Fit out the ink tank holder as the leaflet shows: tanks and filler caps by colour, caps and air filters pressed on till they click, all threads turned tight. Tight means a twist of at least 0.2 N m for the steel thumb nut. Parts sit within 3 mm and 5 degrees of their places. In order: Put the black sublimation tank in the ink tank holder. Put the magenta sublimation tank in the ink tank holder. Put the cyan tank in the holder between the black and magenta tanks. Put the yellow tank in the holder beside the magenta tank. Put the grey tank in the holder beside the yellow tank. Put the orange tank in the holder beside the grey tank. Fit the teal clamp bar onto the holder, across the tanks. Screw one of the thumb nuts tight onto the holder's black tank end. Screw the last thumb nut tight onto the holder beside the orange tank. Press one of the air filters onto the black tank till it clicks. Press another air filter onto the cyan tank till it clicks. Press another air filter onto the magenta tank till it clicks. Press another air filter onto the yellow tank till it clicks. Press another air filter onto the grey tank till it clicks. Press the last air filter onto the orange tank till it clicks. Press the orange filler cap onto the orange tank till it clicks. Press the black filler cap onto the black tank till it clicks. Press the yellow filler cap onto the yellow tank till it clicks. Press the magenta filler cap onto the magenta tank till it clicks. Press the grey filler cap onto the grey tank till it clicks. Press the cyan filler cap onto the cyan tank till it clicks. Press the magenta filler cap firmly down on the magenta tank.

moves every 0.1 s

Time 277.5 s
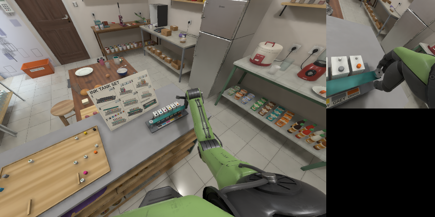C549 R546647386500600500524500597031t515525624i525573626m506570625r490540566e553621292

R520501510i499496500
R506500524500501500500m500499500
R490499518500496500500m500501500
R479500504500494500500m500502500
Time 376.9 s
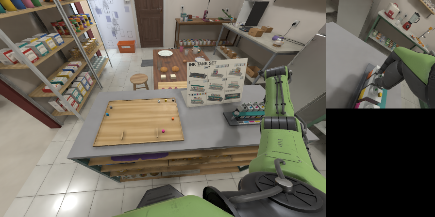C549 R659615363505600500600495501004t516532624i516559626m507544567r490541559e601582296

hold
hold
R500503500t500508498i501493498
R499506500t501511497i502489496m500501499r500501499
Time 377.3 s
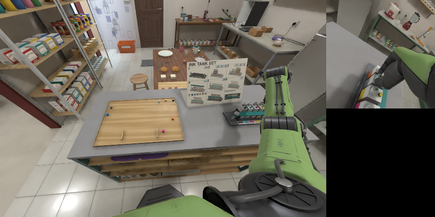C549 R659616363505600500600495501003t515533624i516558626m507544567r490541559e600582296

R499507500500500499500t501512497m500501498r500501498
R500508500t501513497i502488496m500500497
R500510500t501515495i502485494m500500497r500501498
R500512500t502518494i503482493
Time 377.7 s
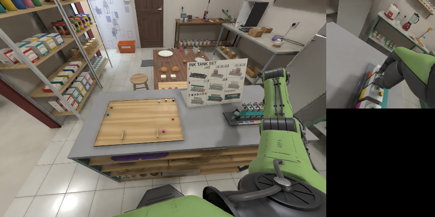C548 R659617364507600501600493501002t515534624i516558625m507544564r490543557e601583296

R501512500t502520493i504480492m500501499
Rt502522492i504477490r500500499
R501506500t503524490i504474488
R502501500
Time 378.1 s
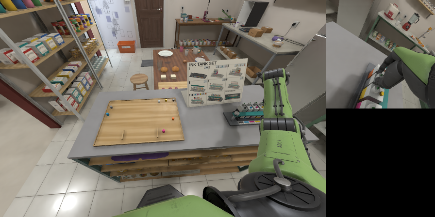C549 R659617364507600501600493501002t515535623i517558625m507545563r490543556e601583296

R502496500
R501493498
R500493498t505523491i505476489
R500494499500499499500t504520493i504479491
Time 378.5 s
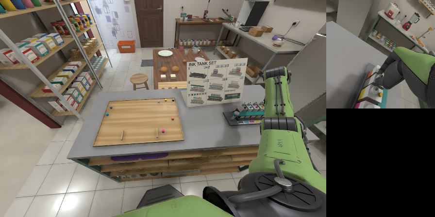C549 R659616363506600500600494501002t514534624i516557625m507545563r490543556e600583296

R500495500t504521492i504478491
R499496500t505520493i504480492
Rt503515495i502486495
R499499500t501505499i498497499
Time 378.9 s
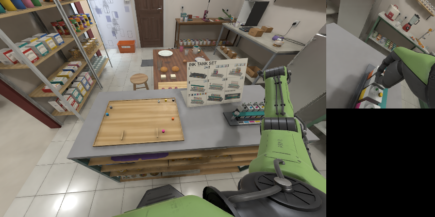C549 R658615364507600500600493502000t516538623i520548623m507545563r490543556e601583295

R501502498500501500500t498494501i495512503m500499502r500499502
R502502495t499490501i497516502m500499505r500499505
R502502495i497518502m500498507r500499505
R502502495499501501500i496517502m500498505r500499506
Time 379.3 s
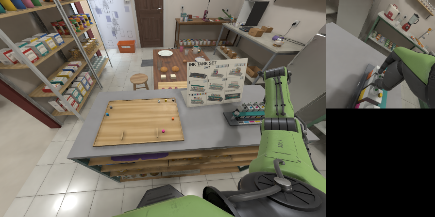C549 R659616363507600500600493501010t514529624i516565625m507543569r490542561e601583296

R500498499i498506501m500498504r500499505
R498486501i500499500m499500502r500499504
R495474502500498500500t501495501i501502500m499500502
R480472506498492500500m500501502
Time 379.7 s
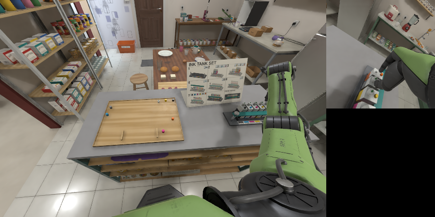C549 R658610363506600500600494502013t515527624i515568625m506542572r490541565e601581296

R461478511494486501500t500496500i500502500
R446487516492482502500m500501502
R441493517493481502500
R438498517494481503500
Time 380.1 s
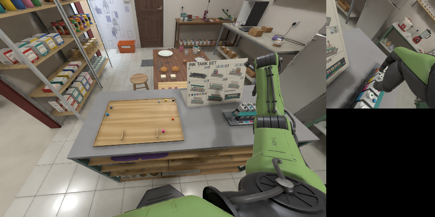C549 R635603370505600492596497529019t515523624i515571626m506543574r490540565e597585299

R438500515495480503500
R437502515496480503500
R437503514497480503500
R437504513498480503500
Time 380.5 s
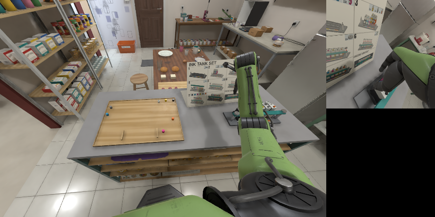C549 R609604375505599488583502555019t515523624i515571626m506543574r490540565e587592303

R437505512499481503500
R437505511499481504500
R436504510500482504500
R435504509501482505500
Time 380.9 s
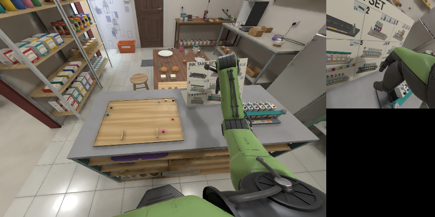C549 R583606379503599489565506576019t515523624i515571626m506543574r490540565e575598306

R435505507501483505500
R436506506501483506500
R437506505501484506500
R436507505501484506500
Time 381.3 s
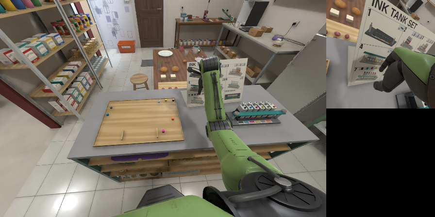C549 R559609381499600490547509588019t515523624i515571626m506543574r490540565e560604308

R435508506501484507500
R436509507502485507500
R437512508502485507500
R438514508503485506500
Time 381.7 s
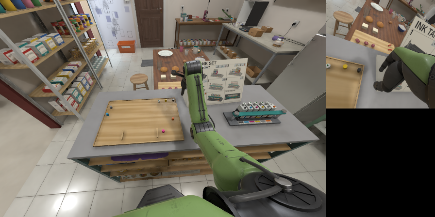C549 R530614385491599491522510597019t515523624i515571626m506543574r490540565e544607308

R438516509504486506500
R439518510505486506500
R440519510505486505500
R444520509506487504500
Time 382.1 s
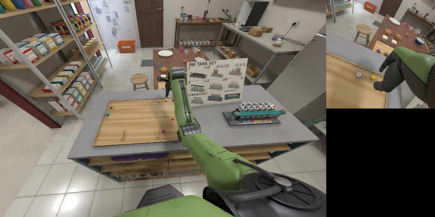C549 R504621389485599495500505600019t515523624i515571626m506543574r490540565e530609306

R451522508506488504500
R470526505504493502500
R489527501
R500518500
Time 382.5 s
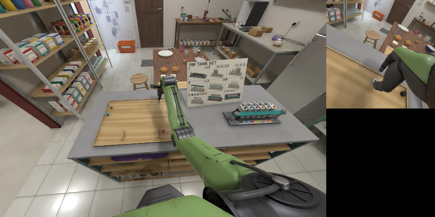C549 R494630391483599498491500600019t515523624i515571626m506543574r490540565e523611303

hold
hold
R500500499
R500502499t500503500i500497500
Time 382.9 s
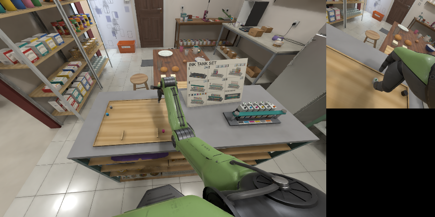C549 R494632391483598499492500600019t515523624i515571626m506543574r490540565e523611302

R500508500t500504499i500495499m500500499
R499515500t500503500i500497500m500501500
R499518500t500509500i500490500
R500516500t500509501i501490501m500500501
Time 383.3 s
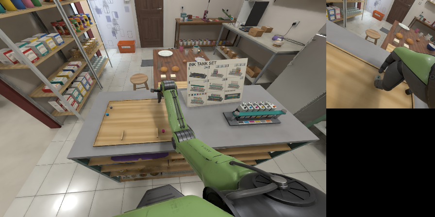C549 R494638391483598498492500600008t515530624i515563626m506544574r490540565e523613301

R500510500t500501500i500498499
Rt501506499i501494498m500500498r500500499
Rt501507498i501494498m500500497r500500497
Rm500500497
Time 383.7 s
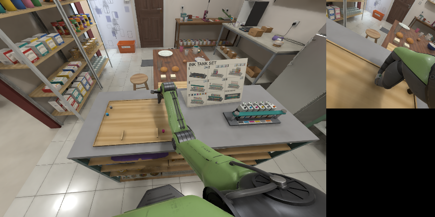C549 R494640391483598499492500600004t515533624i516559625m506544572r490541564e524613300

Ri501494498m500500497r500500497
R500498500m500500497r500500497
R500485500m500500497
R500474500m500500497r500501497
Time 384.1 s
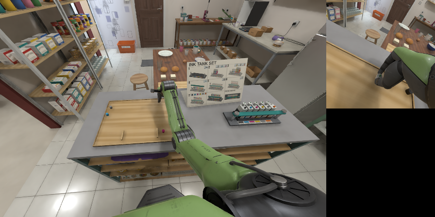C549 R494636391483598499492500600004t515533624i516559625m506544569r490541560e523613300

R500479500
R500492500m500500497
R500499500
hold
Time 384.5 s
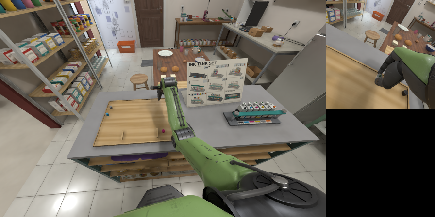C549 R494632391483598499492500600004t515533624i516559625m507544565r490542558e523611302

R502498499499501500500
R516488495496505499500
R532477491494509499500
R546473489493513498500
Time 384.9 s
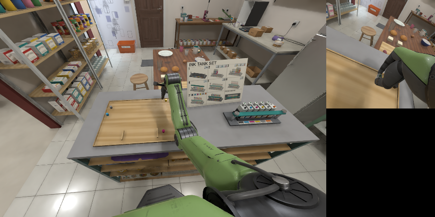C549 R503626388483598494501506600004t515533624i516559625m507544565r490542558e526611303

R553474488492514496500
R557476489492515495500
R559479490493516495500
R561483492495518495500
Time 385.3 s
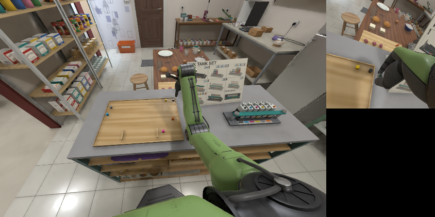C549 R523617384487598488521514597004t515533624i516559625m507544565r490542558e539608307

R563486495496518495500
R563489498497519495500
R563492500498519495500
R564493500499519495500
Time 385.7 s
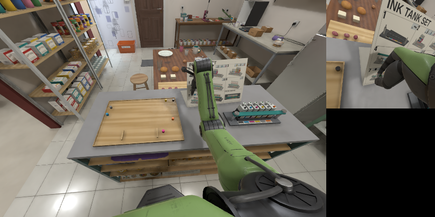C549 R552612383490599488550516585004t515533624i516559625m507544565r490542558e554604309

R564493499500519495500
R564494498500519496500
R563494496500519496500
R563494495500520496500
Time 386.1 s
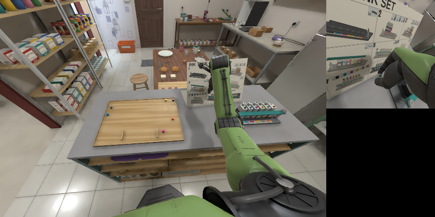C549 R579609382493599490573512567004t515533624i516559625m507544565r490542558e568599309

R563494494501520496500
R563494493501519497500
R563495491501519497500
R562495489501519497500
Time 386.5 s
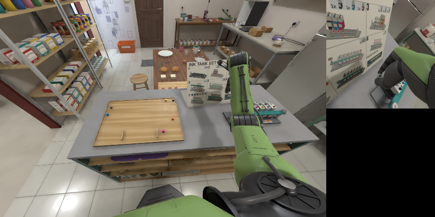C549 R606607379494600493589509544004t515533624i516559625m507544565r490542558e581592307

R562495488502518497500
R562495487503518497500
R561495486504518497500
R560496485505517497500
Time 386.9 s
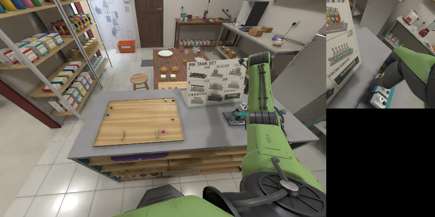C549 R629605375496600498597505522004t515533624i516559625m507544565r490542558e591585304

R560497484506517497500
R560498483507518498500
R559499482509518498500
R556502482510518499500
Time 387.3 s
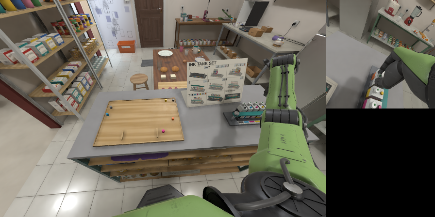C549 R657605367499599510600501494004t515533624i516559625m507544565r490542558e599577300

R548508484510516500500
R529516490506511500500
R510523497
R500517501
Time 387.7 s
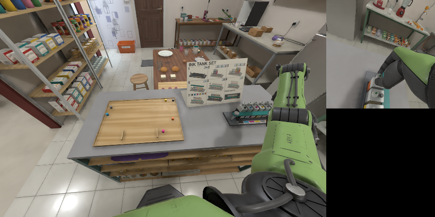C549 R668612364500598517598503481004t515533624i516559625m507544565r490542558e602574299

hold
R499500500500500499500
hold
hold
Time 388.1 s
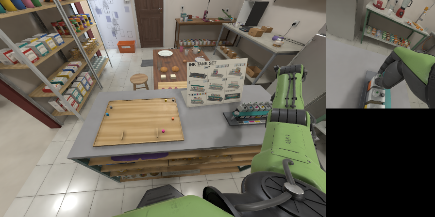C549 R668612364501598518598502481004t515533624i516559625m507544565r490542558e602575298

R498502499500501500500t501507498i501493498
R498504498500502500500t501510497i501490497m500501499r500501499
Rt501511497m500501498r500501498
R499501499i501489497
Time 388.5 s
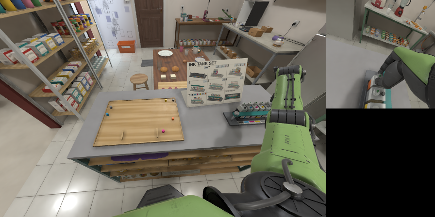C549 R667613364502598517598502479004t515533624i516559625m507545564r490542557e601576298

R499502500
R499504500500500501500m500500499r500501499
R500504499
R500503499500500500500
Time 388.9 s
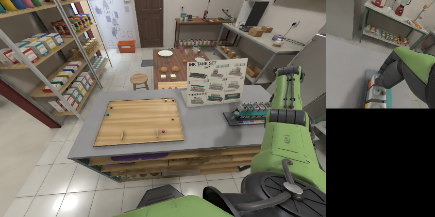C549 R667614364501599517598503479004t515533624i516559625m507545563r490543556e601576298

R500503499
R500503500
hold
hold
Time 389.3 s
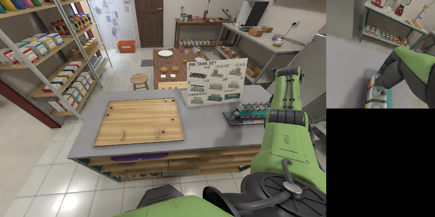C549 R667615364501599517598502479004t515533624i516559625m507545563r490543556e601576298

hold
hold
R499503500500500499500t501517494i503484493
R499506500500500498500t502521492i504479491
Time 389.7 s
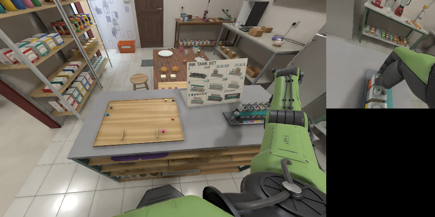C549 R667616364502599517598501479003t515533624i516558625m507545563r490543556e601576298

R499508500500500498500t502522492
R499508500500500498500t503526490i504475489
R499511500499499498500t504527489i503474487
R500513500499499498500
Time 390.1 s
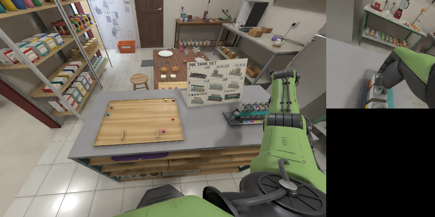C548 R668617364506598517598498479002t515534624i516558625m507545563r490543556e602579297

R500513500t504526489i505474488
hold
R500507500
R500503499
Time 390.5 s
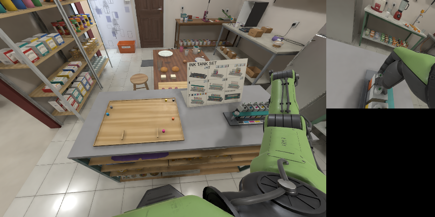C549 R668617364507598517598497480002t515534624i516558625m507545563r490543556e602579297

R501498499t503525490i505475489
R500495499
R500495499t503524491i505476490
Rt503522491i504477490
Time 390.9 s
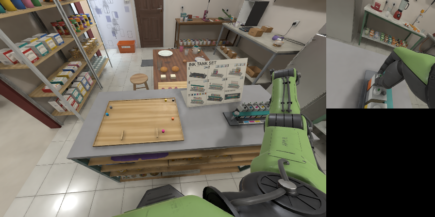C549 R667616363506598516598497479002t515534624i516558625m507545563r490543556e602579296

Rt503521492i504479491
R499497501t503520493i504480492
Rt502518493i501481492
Rt502518494i499483493
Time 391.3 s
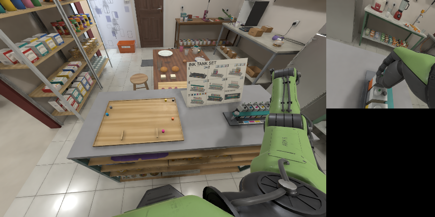C549 R667615364506598517598497480000t515539622i518553624m507545563r490543556e602579296

Rt502512496i499490496
R500500495t500506498i501492497m500500501r500499501
R499501495t499498500i500501499m500499505r500498504
R499502496t498490502i498509501m500499509r500498507
